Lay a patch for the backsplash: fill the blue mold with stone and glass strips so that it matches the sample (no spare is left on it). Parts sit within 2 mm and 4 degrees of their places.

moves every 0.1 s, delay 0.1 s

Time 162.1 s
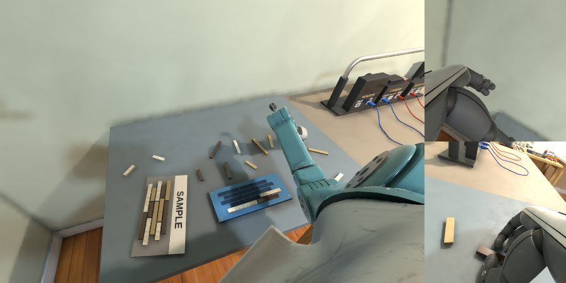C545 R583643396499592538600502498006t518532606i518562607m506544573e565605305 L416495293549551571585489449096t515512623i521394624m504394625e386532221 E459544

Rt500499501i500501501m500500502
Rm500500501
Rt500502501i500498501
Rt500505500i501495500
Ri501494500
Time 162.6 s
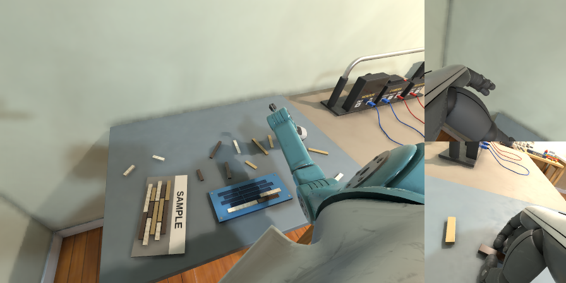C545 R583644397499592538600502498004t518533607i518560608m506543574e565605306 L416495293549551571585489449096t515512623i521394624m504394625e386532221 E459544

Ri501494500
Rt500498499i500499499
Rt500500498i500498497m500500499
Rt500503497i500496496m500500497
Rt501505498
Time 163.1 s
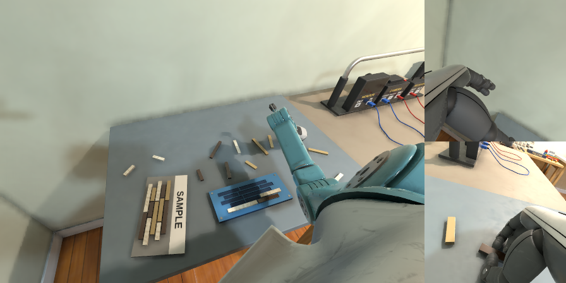C545 R583644396499592538600502498002t518534606i519557607m506544573e565605306 L416495293549551571585489449096t515512623i521394624m504394625e386532221 E459544

Rt501505498i501495498m500500497
R500497500m500500497
R499492499500499500500t500505498m500500497e505499499
R496487494500496500500t500506498m500500497
R493484489499492500500
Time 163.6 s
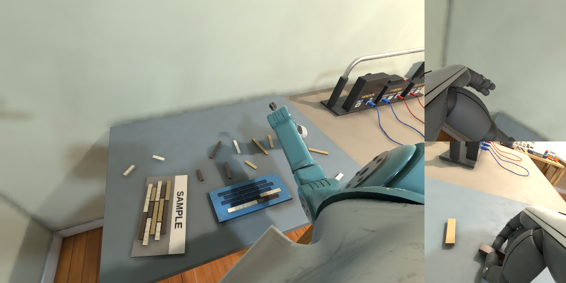C545 R582641395498592538600502500001t518534606i519557607m506544568e567605304 L416495293549551571585489449096t515512623i521394624m504394625e386532221 E459544

R489485483499487501500i501494498m500500497
R487486480499484501500
R486489478499483502500m500500497
R485491477499482502500
R484493477499482502500e518502474
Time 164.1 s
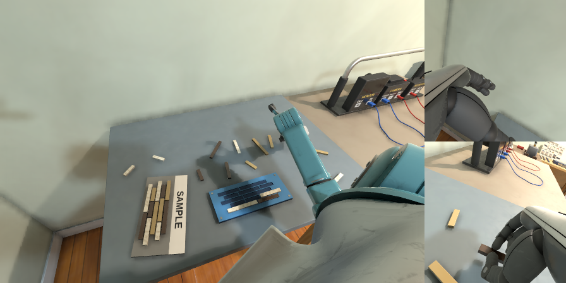C545 R575634385486593535596504528001t518534607i519557608m506544564e573608292 L416495293549551571585489449096t515512623i521394624m504394625e386532221 E459544

R484494477499482501500m500501499
R484496477498482501500
R484497477498482502500
R484497477498482502500
R484497477498482501500
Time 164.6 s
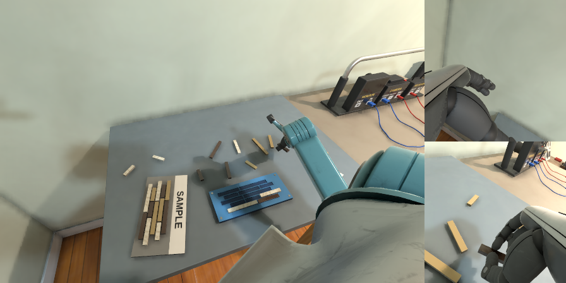C545 R565632372474593526582507557002t518534607i519557608m506545563e581607279 L416495293549551571585489449096t515512623i521394624m504394625e386532221 E459544

R484498478498482501500e516493480
R484499478499482501500e517492481
R484499477498482501500e515492482
R484499477498482501500e514492483
R483499478498482501500
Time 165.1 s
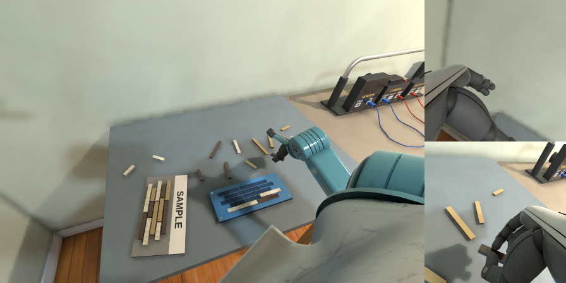C545 R556631360467593513559510580002t518534607i519557608m506545563e589604270 L416495293549551571585489449096t515512623i521394624m504394625e386532221 E459544

R483501478498481501500
R484501477498481501500
R484501477498482501500
R483501478498482500500
R483502478498482500500
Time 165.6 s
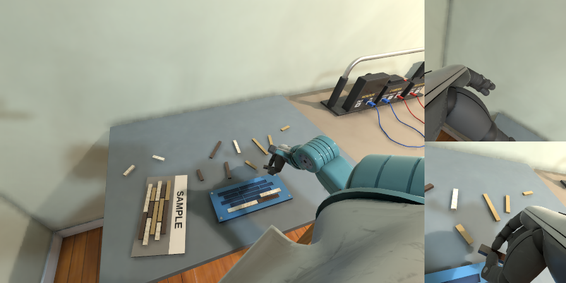C545 R547631348464593498529513595002t518534607i519557608m506545563e595599264 L416495293549551571585489449096t515512623i521394624m504394625e386532221 E459544

R483503478498482500500
R483504478498482500500
R483504478498482500500
R483505478498482500500
R483506479498483500500
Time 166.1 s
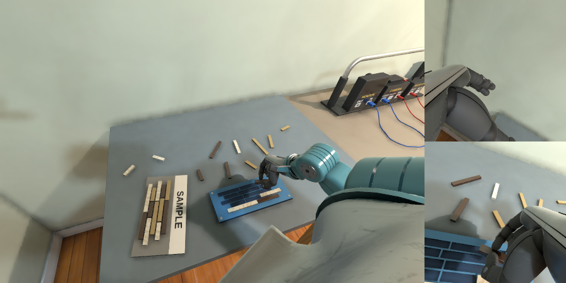C545 R538633335468593484497516599002t518534607i519557608m506545563e600594262 L416495293549551571585489449096t515512623i521394624m504394625e386532221 E459544

R485507480498485500500e508491504
R488508484499487500500
R491509488499490500500
R494508493
R497505497500498500500
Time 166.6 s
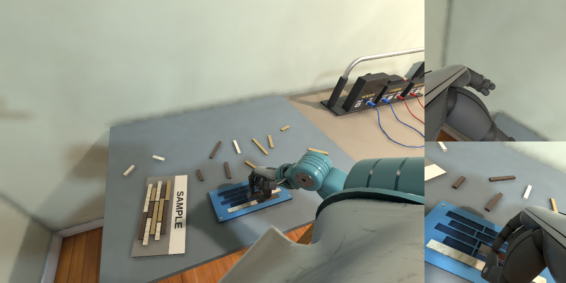C545 R533638327472593476477518596002t518534607i519557608m506545563e603591263 L416495293549551571585489449096t515512623i521394624m504394625e386532221 E459544

hold
hold
hold
R501504500500499500500
R501507500
R500508500
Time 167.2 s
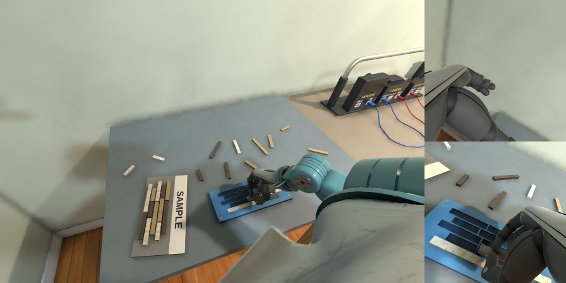C545 R533640327473593476476518595002t518534607i519557608m506545563e603591263 L416495293549551571585489449096t515512623i521394624m504394625e386532221 E459544

R500506501
R500504501
R500502500
R499502500
R498502500
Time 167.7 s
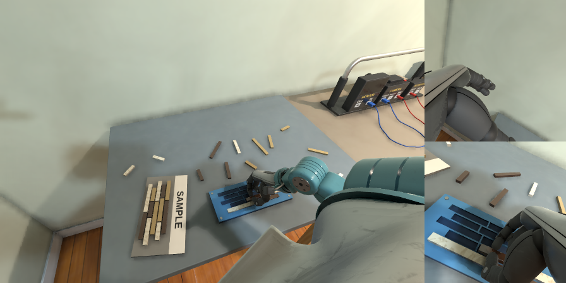C545 R532641328473593476476518595002t518534606i519557608m506545563e602592263 L416495293549551571585489449096t515512623i521394624m504394625e386532221 E459544

R498502501
R498502501
hold
Rt501504498i501496497
Rt500501499i500499499
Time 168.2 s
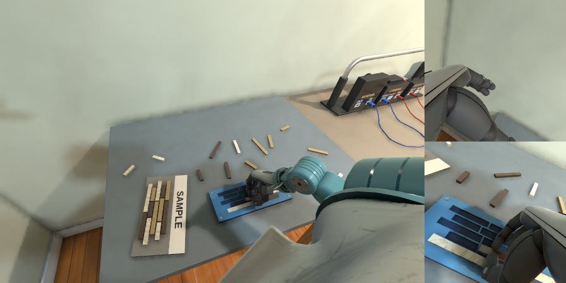C545 R532641328473593476476518595002t517534606i519556608m506545563e602592264 L416495293549551571585489449096t515512623i521394624m504394625e386532222 E459544

Rt500499500i500501500
Rt500498500
Rt500497500i500502500
R499501500t500497501i499503500
Rt500497501i499504500
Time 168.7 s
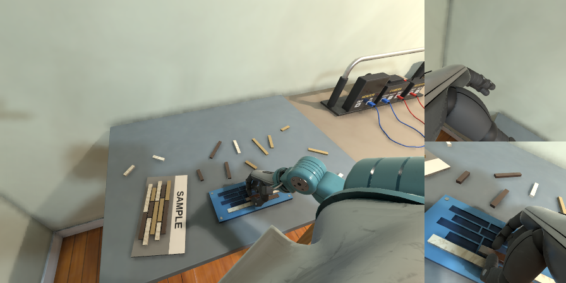C545 R532641328473593476476518595005t517531606i519558608m506545563e602592263 L416495293549551571585489449096t515512623i521394624m504394625e386532221 E459544

Rt500497501
Ri500503501
Ri500503501
Rt500498500i500503501
Ri500503501
hold
Rt500498500i499507500m500499503
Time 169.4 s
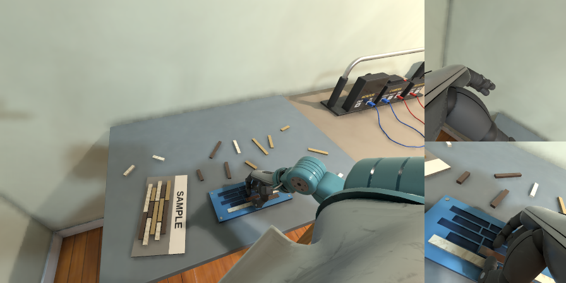C545 R532641328473593476476518595010t517528606i519561608m506545563e602592263 L416495293549551571585489449096t515512623i521394624m504394625e386532221 E459544

R500497501t500501500i499508500m500500506
R501493503499501500500m500499507
R502489506500505500500i499502500m500500506
R504487509501509500500i500498500m500500505
R505488512502513501500i500497500
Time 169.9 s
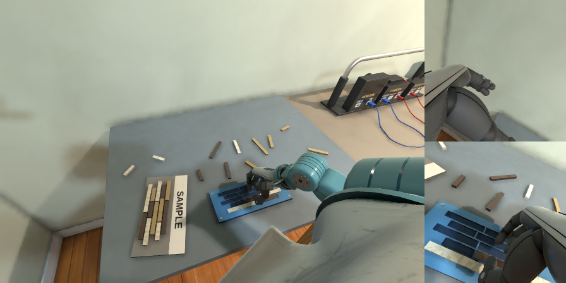C545 R533637330471593478482517597012t517529606i517567608m506544572e601593263 L416495293549551571585489449096t515512623i521394624m504394625e386532221 E459544

R506490515503516501500m500500502
R506493516503517501500
R506494517503517501500
R507496518503517501500
R506497518503517500500
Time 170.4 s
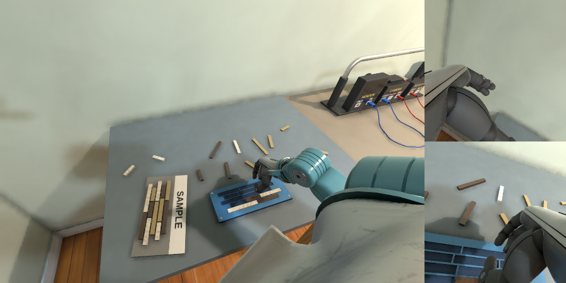C545 R536633339464593493512512599011t517529606i517566608m506544574e594599261 L416495293549551571585489449096t515512623i521394624m504394625e386532221 E459544

R506498517503517500500
R505499517503518500500
R505500517503518500500
R505500518503517499500
R505501518503517499500
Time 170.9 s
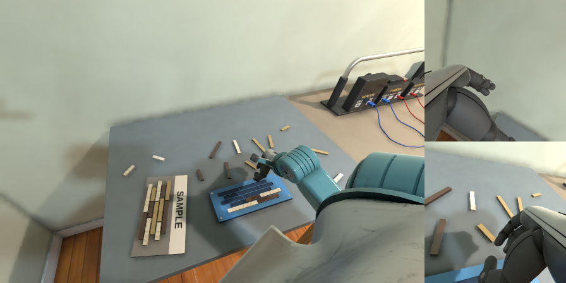C545 R539633349465593509542507590011t517529606i517566608m506544574e583607262 L416495293549551571585489449096t515512623i521394624m504394625e386532221 E459544

R504502518503517499500e479512509
R503504517503516499500e480510510
R503505517503515499500
R502506514502513499500
R500506511501509499500
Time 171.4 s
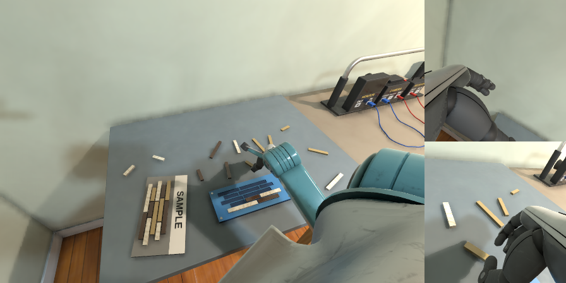C545 R541635358470593522566503575011t517529606i517566608m506544574e573612267 L416495293549551571585489449096t515512623i521394624m504394625e386532221 E459544

R499505508501505499500
R499504504
R499502502500501500500
hold
R500500500
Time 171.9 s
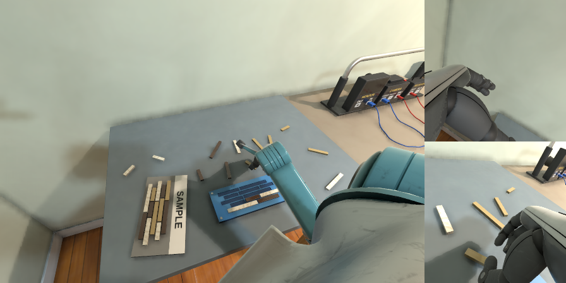C545 R540636361472593524569502572011t517529606i517566608m506544574e570613269 L416495293549551571585489449096t515512623i521394624m504394625e386532221 E459544

hold
R500501500
R498505502500501500500e502499502
R496509504500502500500t500502500i500497500e502499504
R495512505501502500500t500501499i500498499e498501504
R494513505500502500500t500503499i500496498m500500498e494502502
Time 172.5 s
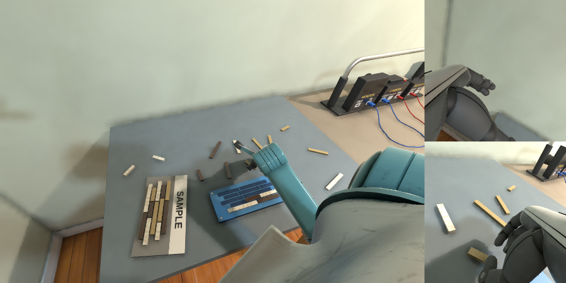C545 R539640362473593525571502571009t517530606i518564608m506544574e570613270 L416495293549551571585489449096t515512623i521394624m504394625e386532221 E459544

R495511504t500499500i500499500m500500501e494502502
R496508504500501500500t500501500i500498500m500500499e496501502
R498506502t500500501i500500501m500500501
R499503501t500501500i500499500
R499501500i500501500m500500501
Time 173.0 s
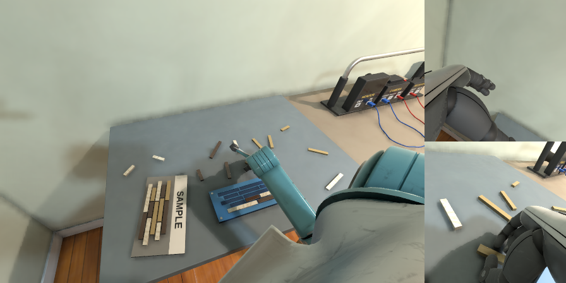C545 R537644364473593526572502569007t517531606i518562608m506543573e568614271 L416495293549551571585489449096t515512623i521394624m504394625e386532221 E459544

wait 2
Rt500502500i500497500
Rt500504500i500495500
hold
Rt500503500i500495500
Ri500495500
